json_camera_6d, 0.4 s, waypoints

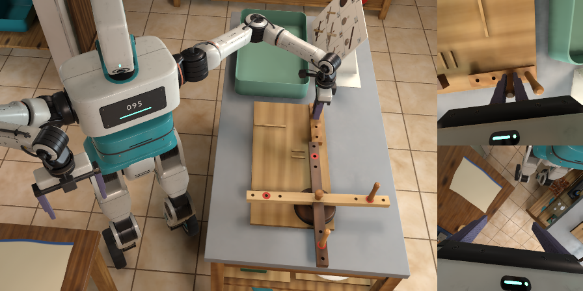R -374 153 1220, -1 61 79, 89 -35 29, 128. L 378 -123 1779, -1 61 79, 7 -79 61, 17. Base. Camera 2225, 1 -61 -79
{"right": {"position": [-0.374, 0.153, 1.220], "rotation": [-0.457, -0.705, 0.543, 0.890, -0.354, 0.288], "gripper": 0.128}, "left": {"position": [0.378, -0.123, 1.779], "rotation": [-0.998, -0.062, 0.032, 0.068, -0.789, 0.611], "gripper": 0.017}, "base": [0.000, 0.000, 0.000]}

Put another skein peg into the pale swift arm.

{"right": {"position": [-0.374, 0.154, 1.220], "rotation": [-0.457, -0.705, 0.543, 0.890, -0.354, 0.288], "gripper": 0.128}, "left": {"position": [0.373, -0.137, 1.746], "rotation": [-0.998, -0.062, 0.033, 0.069, -0.788, 0.611], "gripper": 0.000}, "base": [-0.001, 0.000, 0.000]}
